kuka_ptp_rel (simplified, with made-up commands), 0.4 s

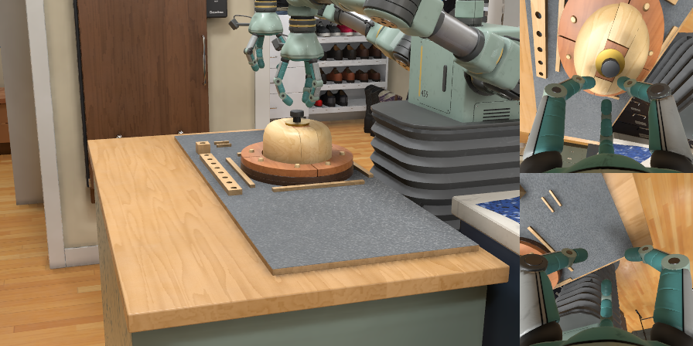R joints 129 61 -107 105 -114 127 -33, 424 -360 201, 0 0 -100, -86 -51 -1, 59, tips 0 -38 139, 33 19 139, -33 19 139. L joints 117 17 -97 97 -99 108 -86, 451 28 182, 0 0 -100, -64 -77 0, 38, tips 0 27 147, 23 -14 146, -23 -14 146. Torso joints 276. Base. Camera 975 1565 479, -26 -93 -28, -96 27 0

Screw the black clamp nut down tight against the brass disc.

R: PTP_REL {A1 0.01, A2 0.14, A3 -0.06, A4 -0.05, A5 -0.03, A6 -0.02, A7 -0.17}
R: GRIP(59.3)
L: PTP_REL {A1 4.75, A2 13.24, A3 -2.94, A4 6.23, A5 0.21, A6 3.44, A7 -8.95}
L: GRIP(38.9)
